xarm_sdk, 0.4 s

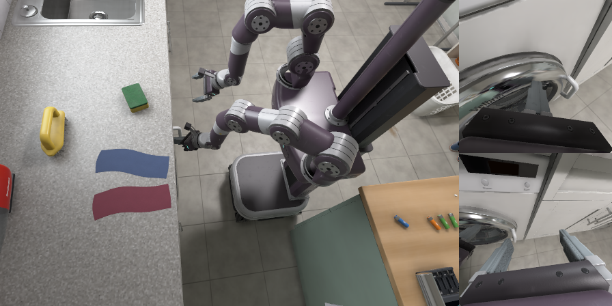R 424 -293 781, 64 -30 -71, -6 -94 35, 94. L 532 -128 619, 74 -35 -57, -58 -77 -27, 0. Camera 480 444 1717, -16 -40 -90, -98 14 11
right.set_servo_cartesian([423.5, -293.2, 780.9, 154.0, -38.0, 13.3])
right.set_gripper_position(850)
left.set_servo_cartesian([532.2, -128.2, 618.5, -154.4, -50.7, -57.3])
left.set_gripper_position(0)

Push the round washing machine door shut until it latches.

right.set_servo_cartesian([423.4, -293.2, 781.0, 154.0, -38.0, 13.3])
left.set_servo_cartesian([474.7, -114.3, 633.7, -155.8, -49.2, -55.7])
left.set_gripper_position(319)
